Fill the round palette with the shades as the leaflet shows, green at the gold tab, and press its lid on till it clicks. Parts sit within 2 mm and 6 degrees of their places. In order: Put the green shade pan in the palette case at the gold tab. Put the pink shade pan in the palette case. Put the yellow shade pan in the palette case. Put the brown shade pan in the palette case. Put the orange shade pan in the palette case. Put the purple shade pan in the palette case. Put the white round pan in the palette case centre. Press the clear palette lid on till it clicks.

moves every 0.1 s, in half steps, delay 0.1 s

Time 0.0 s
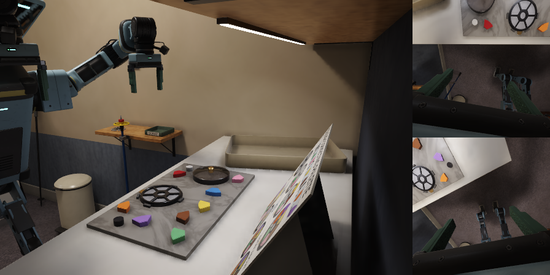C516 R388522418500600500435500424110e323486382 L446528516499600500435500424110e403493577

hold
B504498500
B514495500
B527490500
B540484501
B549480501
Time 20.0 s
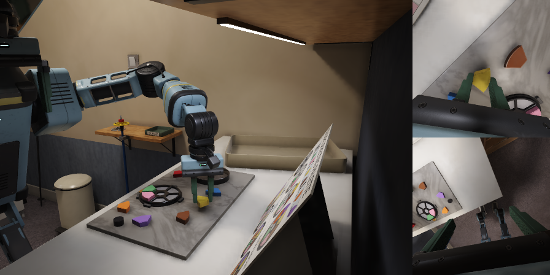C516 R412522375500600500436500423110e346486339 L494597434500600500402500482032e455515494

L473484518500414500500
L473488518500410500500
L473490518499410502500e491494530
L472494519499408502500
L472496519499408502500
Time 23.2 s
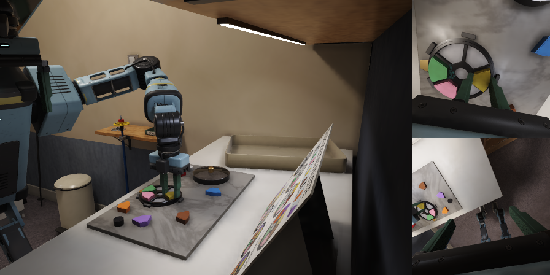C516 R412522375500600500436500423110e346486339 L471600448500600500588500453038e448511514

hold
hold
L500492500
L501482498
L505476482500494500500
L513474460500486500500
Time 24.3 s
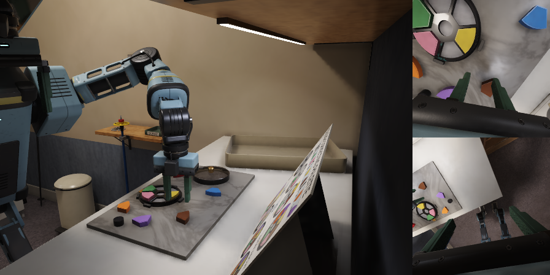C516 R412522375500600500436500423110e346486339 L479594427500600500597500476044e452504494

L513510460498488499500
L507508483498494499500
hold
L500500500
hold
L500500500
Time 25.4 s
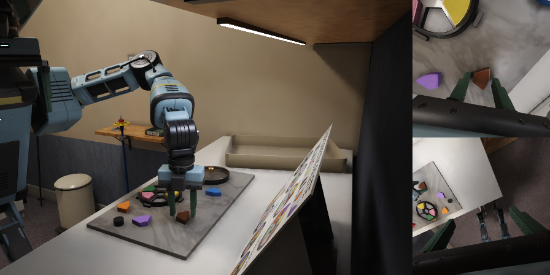C516 R412522375500600500436500423110e346486339 L482600419500600500599500484044e454508482

L498504499500500500500
L500500500
hold
L500500500500500500485
hold
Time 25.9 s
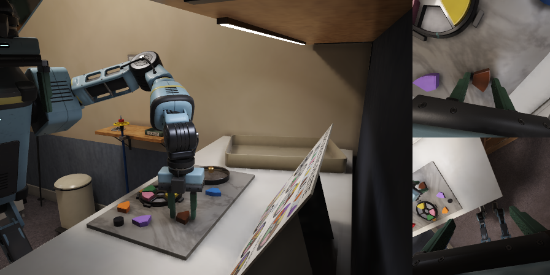C516 R412522375500600500436500423110e346486339 L482601419500600500599500485044e455508481

hold
hold
L500498500
L499488502500504500500
L495476507500510500500
L486468520500532500500
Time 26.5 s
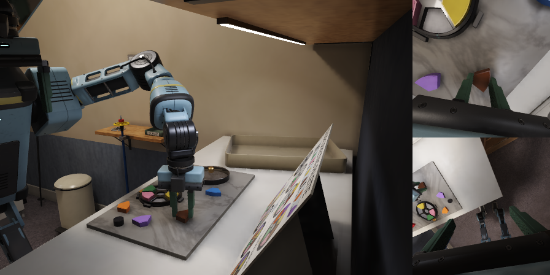C516 R412522375500600500436500423110e346486339 L481599420500600500598500482032e454508482

L473466535500558500500
L463474550500578500500e492498570
L458482556500588500500e490506576
L457492558503592500500e489510575
L457498558503592500500
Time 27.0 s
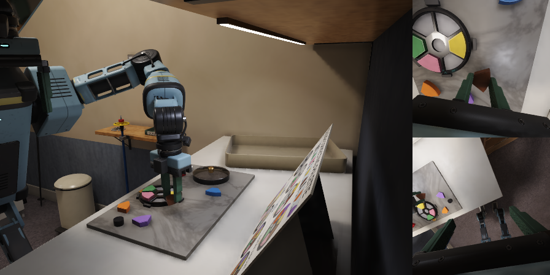C516 R412522375500600500436500423110e346486339 L473592431500600499569499428032e452506497

L460506553502588501500
L464512548502578501500
L474518533500556500500
L483522520500534500500
L493516510502516501500
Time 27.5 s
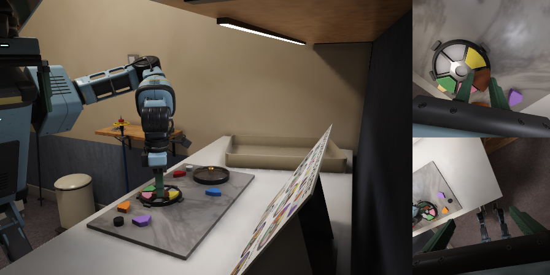C516 R412522375500600500436500423110e346486339 L463595443500600500508499400032e449510512

L499506502
hold
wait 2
L498502499
L497504498
L497508498500502500500
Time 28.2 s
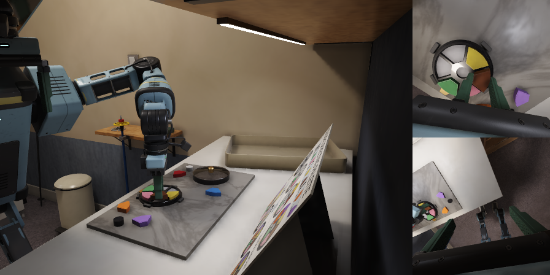C516 R412522375500600500436500423110e346486339 L463597443500600500504500400032e449511513

L498510499
L499512502
L500500500
L500498500
hold
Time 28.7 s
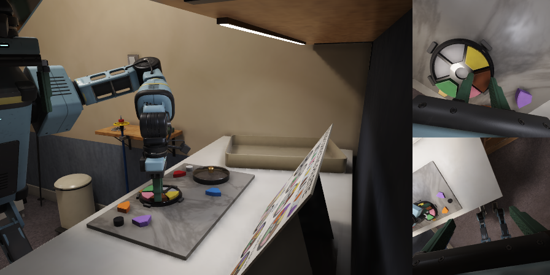C516 R412522375500600500436500423110e346486339 L462598443500600500503500400032e449511512

hold
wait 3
L499498502
L500494503
L500498503
L500506500
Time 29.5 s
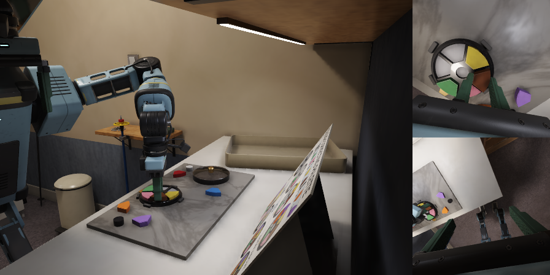C516 R412522375500600500436500423110e346486339 L462597443500600500503500400032e449511512

L500512500
L500510500
L500508500
hold
hold
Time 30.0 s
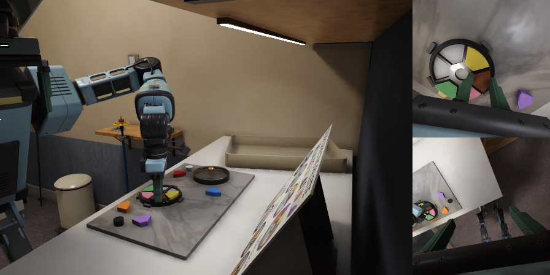C516 R412522375500600500436500423110e346486339 L462600443500600500503500400032e449512512

hold
L500500500498500499512
hold
L500500500500500500500
hold
L500494500
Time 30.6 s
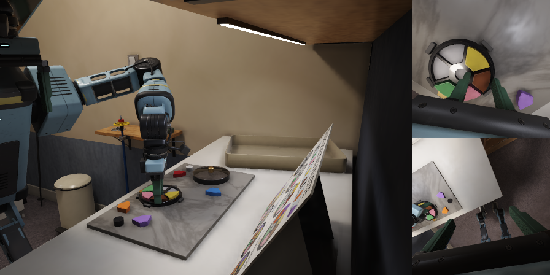C516 R412522375500600500436500423110e346486339 L462600443500600500503500400044e449512512

L500486500
L494480498500510500500
L485478494500528500500
L471480489500550500500
L460486487501572498500
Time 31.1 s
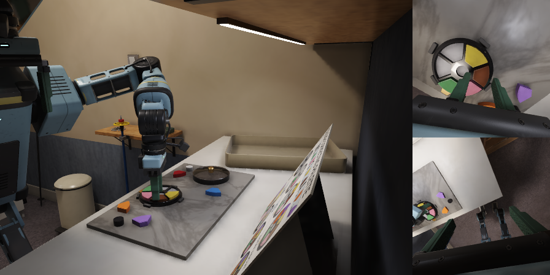C516 R412522375500600500436500423110e346486339 L461596443500600500494500400044e448511513

L453492484501584498500
L452496481502588501500
L452500481502590501500e507498483
L451502483500590500500
L453504484500584500500
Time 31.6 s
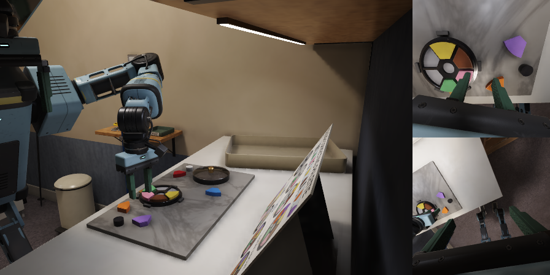C516 R412522375500600500436500423110e346486339 L449594438500600500427500432044e449508509

L459504486500576500500
L468508490500560500500
L479510492500540500500
L489508495500520500500
hold
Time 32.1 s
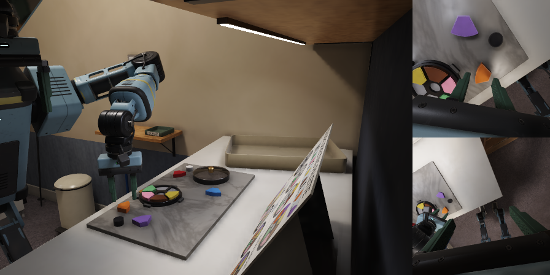C516 R412522375500600500436500423110e346486339 L439595435500600500401500487044e451507504

hold
hold
L500512500500500500500
L498524499
L498526499
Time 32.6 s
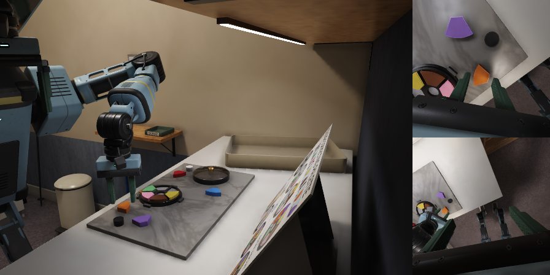C516 R412522375500600500436500423110e346486339 L439598434500600500400500490044e451507503

L501518498
hold
L500502500
hold
hold
L500500500500500500485
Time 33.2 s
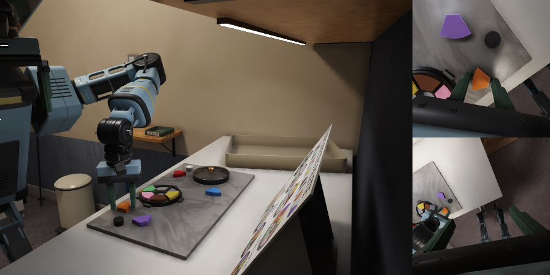C516 R412522375500600500436500423110e346486339 L438601434500600500400500490044e452508501

hold
hold
hold
L503494502500498500500
L505480506500492500500
L515468520500472500500
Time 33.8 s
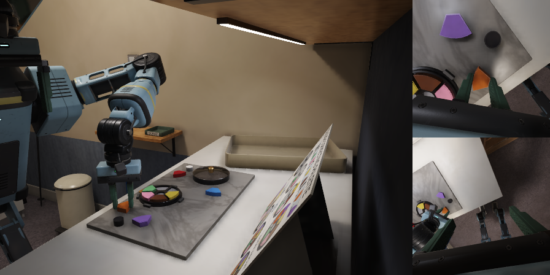C516 R412522375500600500436500423110e346486339 L439600434500600500401500490032e452508501

L531466539500442500500e482510568
L545472554500418500500e477526582
L551480563499406502500
L554488565499402502500
L554496565500402500500
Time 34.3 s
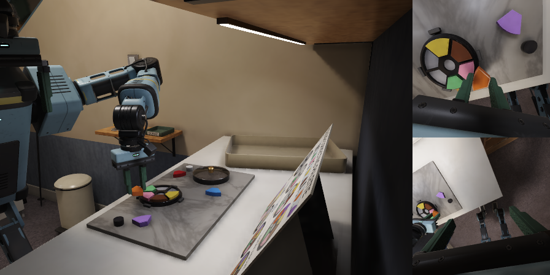C516 R412522375500600500436500423110e346486339 L448593445500600499422500438032e446512519

L553504564500404500500
L549512559500410500500
L540516548502430501500
L525520530502456501500
L512518514501476498500
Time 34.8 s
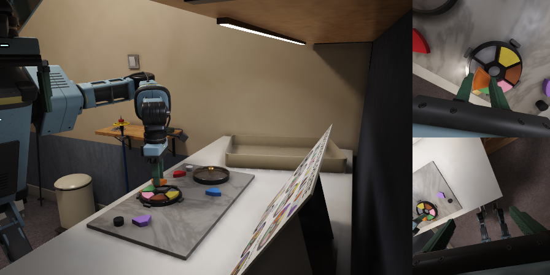C516 R412522375500600500436500423110e346486339 L461594461499600500493500400032e438525534

hold
hold
L500500500
hold
hold
L498504499500502500500
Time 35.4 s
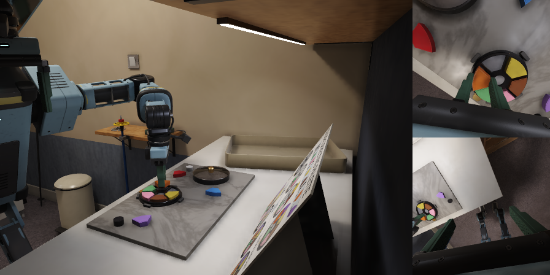C516 R412522375500600500436500423110e346486339 L462597463500600500504500400032e438526535

L498508499
L497510500500502500500
L500510500
L500510500
L500508500
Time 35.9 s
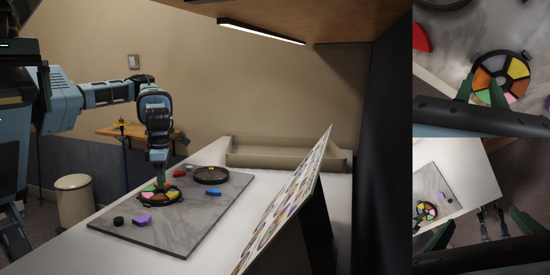C516 R412522375500600500436500423110e346486339 L462599463500600500502500400032e438526534

hold
hold
L500500500500500500512
hold
hold
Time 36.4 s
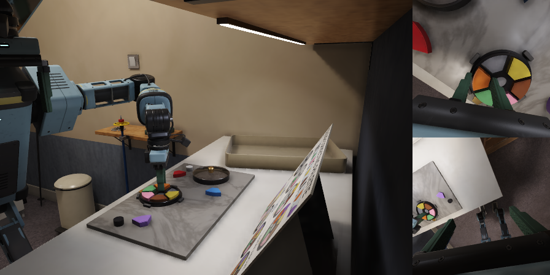C516 R412522375500600500436500423110e346486339 L462600463500600500502500400044e438526534

hold
L500496500
L500486500
L498478486500498500500
L494476459500492500500
L489480429500486500500e539438434
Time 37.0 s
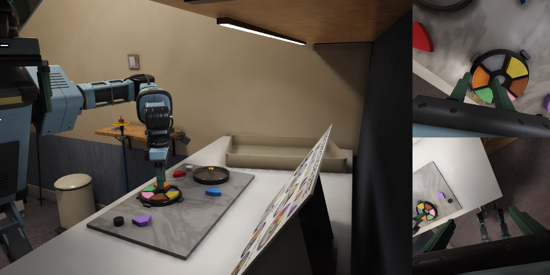C516 R412522375500600500436500423110e346486339 L462597462500600500503500400044e438525534

L487486400500480500500
L482492382499476502500
L481496374499474502500
L482502380497474500500
L484504391498476499500
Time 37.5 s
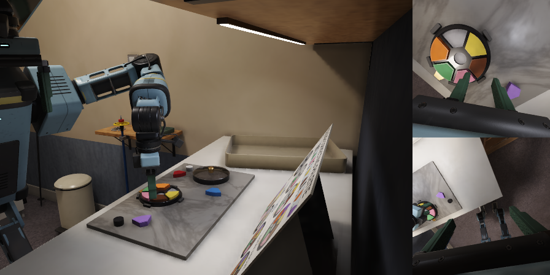C516 R412522375500600500436500423110e346486339 L458594436500600501522501402044e450507506

L487506415498482499500
L493510444499488502500
L498508472
L500504490498498499500
hold
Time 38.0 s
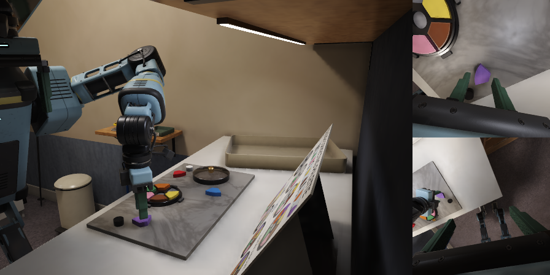C516 R412522375500600500436500423110e346486339 L455596416499600501536501407044e453504484

hold
L502500501
hold
L502500501
L502500501
L502500501
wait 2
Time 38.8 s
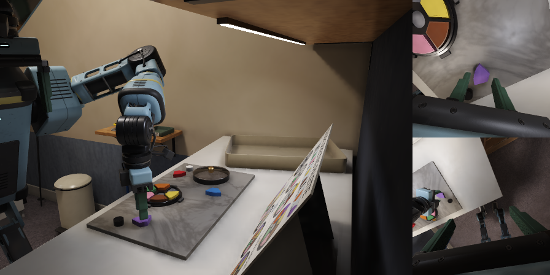C516 R412522375500600500436500423110e346486339 L456596416500600500536500407044e453504484

L501512498e504512498
L501524498500498500500
L500526500
L501518498
L500510500
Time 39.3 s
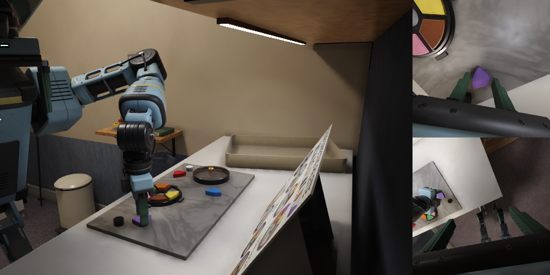C516 R412522375500600500436500423110e346486339 L456600416500600500537500407044e454506483

hold
hold
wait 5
L498500499500500500485
hold
hold
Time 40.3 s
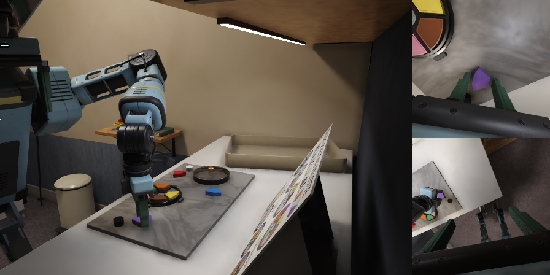C516 R412522375500600500436500423110e346486339 L456601416500600500537500407040e454507483

hold
L502494501500502500500
L503482507500506500500
L510470527500524500500
L520466555500550500500
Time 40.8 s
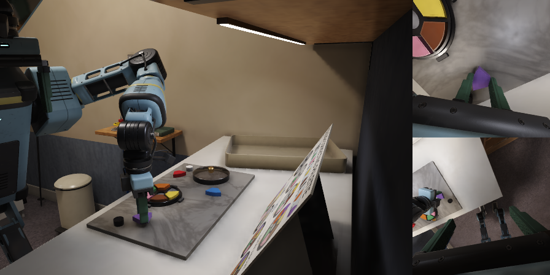C516 R412522375500600500436500423110e346486339 L456598417500600500533500405032e454506484

L530470580500572500500
L535480593503584500500
L535488596503590500500
L535494596503592500500e477542599
L536502594500588500500
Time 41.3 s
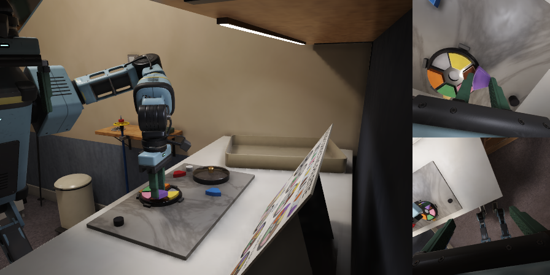C516 R412522375500600500436500423110e346486339 L464592439500600500463500407032e450509507

L534510590500582500500
L529516574501570498500
L518520547503548500500
L510518524503526500500
hold
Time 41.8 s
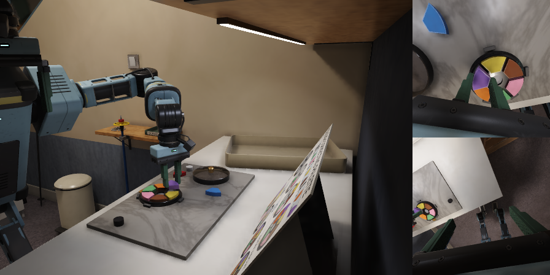C516 R412522375500600500436500423110e346486339 L471596458500600500417499445032e443520527

hold
hold
L498502499
L497506500500502500500
L497510500
L500512500
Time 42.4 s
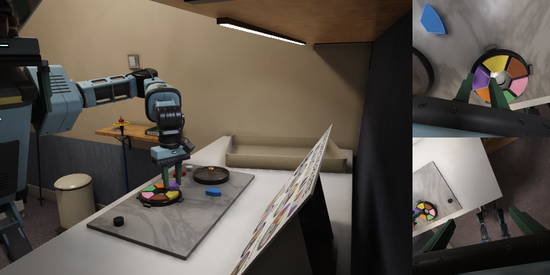C516 R412522375500600500436500423110e346486339 L471597459500600500415500447032e443521527

L500510500
L500510500
L500508500
L500504500
L500500500
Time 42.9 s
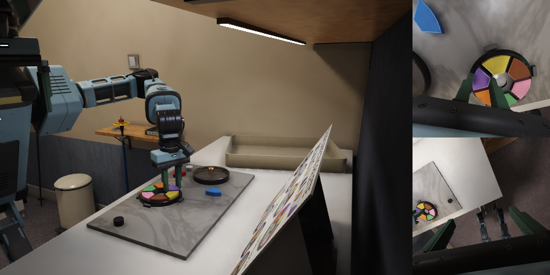C516 R412522375500600500436500423110e346486339 L471599459500600500415500447032e443521527

hold
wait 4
L500500500500500500512
hold
hold
hold
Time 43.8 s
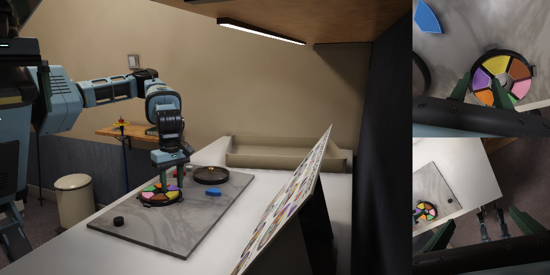C516 R412522375500600500436500423110e346486339 L471599459500600500415500447044e443521527

L500498500
L500488500
L501480508
L507476532
L515478562
L525484593
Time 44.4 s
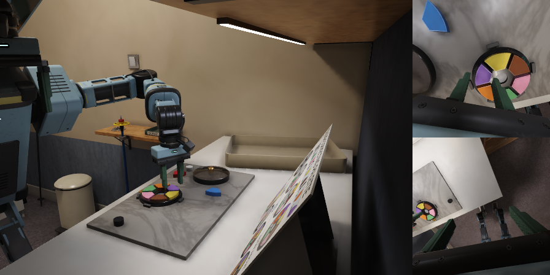C516 R412522375500600500436500423110e346486339 L471596461500600500415500447044e441522530

L530492614
L530496624
L530500624e440580541
L529504616e450552529
L526506599503498500500e462536520
